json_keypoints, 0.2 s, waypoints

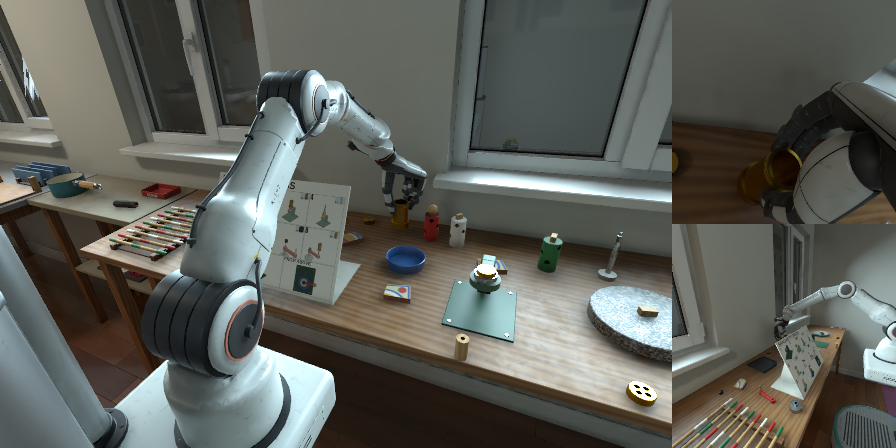R 855 -13 901, 0 0 -100, 87 -50 0, 42, tips 21 36 176, 34 99 178, 9 98 177, -14 59 81, -31 59 73. Base. Camera -170 -321 1397, 78 42 -46, 44 -90 -7
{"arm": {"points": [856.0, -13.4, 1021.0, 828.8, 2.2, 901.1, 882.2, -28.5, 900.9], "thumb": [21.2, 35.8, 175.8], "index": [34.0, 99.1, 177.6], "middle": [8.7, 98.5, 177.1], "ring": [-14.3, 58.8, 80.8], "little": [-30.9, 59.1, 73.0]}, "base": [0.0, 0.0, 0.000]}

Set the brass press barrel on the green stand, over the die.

{"arm": {"points": [835.6, -26.9, 1068.1, 814.4, -14.7, 948.2, 855.4, -38.3, 947.9], "thumb": [23.3, 55.6, 170.8], "index": [32.7, 89.4, 175.5], "middle": [8.5, 88.8, 174.0], "ring": [-14.3, 60.8, 79.8], "little": [-30.5, 59.1, 72.5]}}
